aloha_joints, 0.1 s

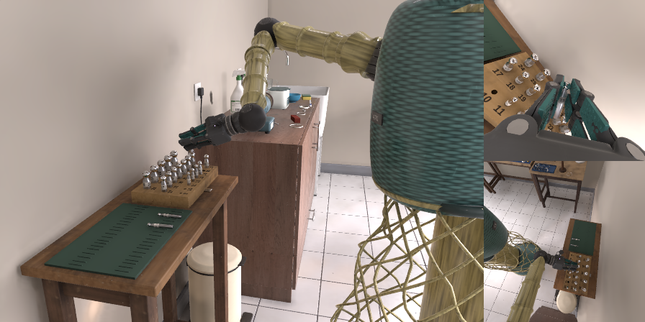R joints 111 55 42 136 9 86 81, 691 -304 176, 88 -30 -38, -3 -81 58, 14. Torso joints 694. Camera 631 942 510, -9 -95 -31, -100 9 0
[1.929, 0.960, 0.740, 2.365, 0.157, 1.502, 1.418, 0.12, 0.694]

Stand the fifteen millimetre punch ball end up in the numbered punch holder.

[1.842, 1.069, 0.735, 2.391, -0.086, 1.560, 1.651, 0.00, 0.694]
